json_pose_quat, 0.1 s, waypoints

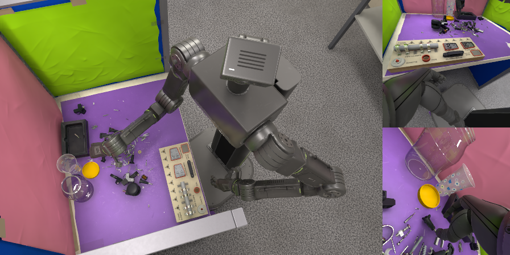R 501 -269 56, -12 -23 -97, 89 -45 0, 16, tips 13 19 104, 13 59 105, 5 36 62, -9 34 56, -18 33 50. L 120 127 41, -48 -49 -73, -88 30 38, 81, tips 13 10 103, 18 -89 104, 3 -90 105, -11 -90 102, -24 -88 86. Base. Camera 457 249 1385, -25 -26 -93, -79 61 4
{"right": {"position": [0.501, -0.269, 0.056], "rotation": [0.067, 0.843, 0.522, -0.110], "gripper": 0.016, "thumb": [0.013, 0.019, 0.104], "index": [0.013, 0.059, 0.105], "middle": [0.005, 0.036, 0.062], "ring": [-0.009, 0.034, 0.056], "little": [-0.018, 0.033, 0.050]}, "left": {"position": [0.120, 0.127, 0.041], "rotation": [0.368, 0.590, -0.718, 0.039], "gripper": 0.081, "thumb": [0.013, 0.010, 0.103], "index": [0.018, -0.089, 0.104], "middle": [0.003, -0.090, 0.105], "ring": [-0.011, -0.090, 0.102], "little": [-0.024, -0.088, 0.086]}, "base": [0.000, 0.000, 0.000]}

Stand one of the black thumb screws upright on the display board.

{"right": {"position": [0.500, -0.270, 0.052], "rotation": [0.067, 0.842, 0.524, -0.110], "thumb": [0.013, 0.021, 0.104], "index": [0.013, 0.057, 0.105], "ring": [-0.009, 0.034, 0.055]}}
